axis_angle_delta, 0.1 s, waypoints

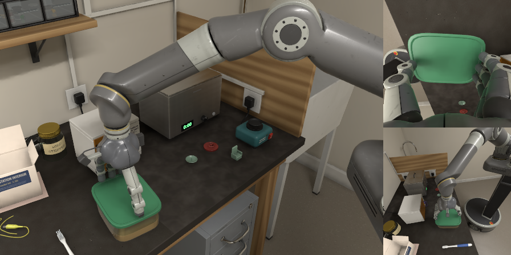R 206 702 99, 0 0 -100, 82 57 0, 143, tips 0 -86 176, 30 81 178, 0 80 178, -30 80 178. Camera -493 524 753, 84 0 -55, 2 -100 2

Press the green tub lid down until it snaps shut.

position: 0.0 0.0 -0.1; rotation: 0.93 0.31 -0.22 0.2; gripper: 14.1; thumb: 0.0 0.3 0.0; index: 0.0 0.0 -0.1; middle: 0.0 0.1 0.0; ring: 0.0 -0.1 0.0
